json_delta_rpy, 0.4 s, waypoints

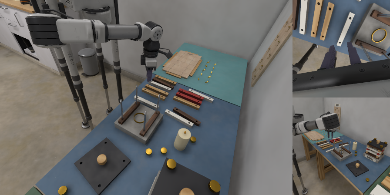R 551 84 180, 1 0 -100, 80 -60 0, 31. Base. Camera 985 -347 613, -52 51 -69, 66 75 6

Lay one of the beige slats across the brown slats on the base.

{"arm": {"position": {"x": -17.6, "y": 66.5, "z": -98.5}, "rotation": {"roll": 0.2, "pitch": 0.5, "yaw": -29.6}}, "base": {"forward": -0.2, "left": 0.1, "turn_left": 0.0}}
